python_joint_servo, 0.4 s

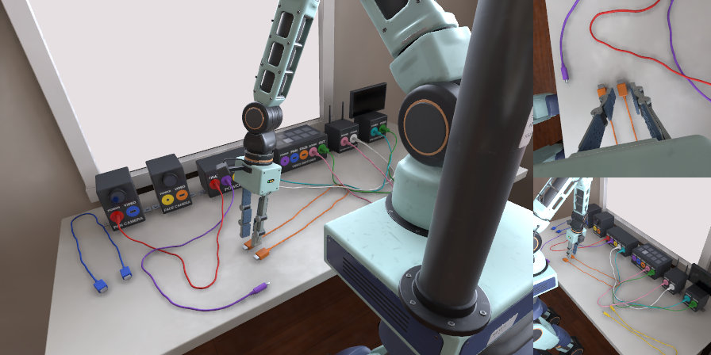R joints 7 39 30 131 -15 13 -71, 346 195 818, -6 25 -97, 98 22 0, 34. Torso joints 367. Base. Camera -208 390 1303, 79 -36 -50, -46 -88 -10
arm.servo_j([0.114, 0.680, 0.525, 2.282, -0.257, 0.234, -1.234])
arm.gripper.move(0.034)
torso.move(0.367)
base.move(0.000, 0.000, 0.000)

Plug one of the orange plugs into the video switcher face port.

arm.servo_j([0.098, 0.730, 0.489, 2.275, -0.275, 0.187, -1.235])
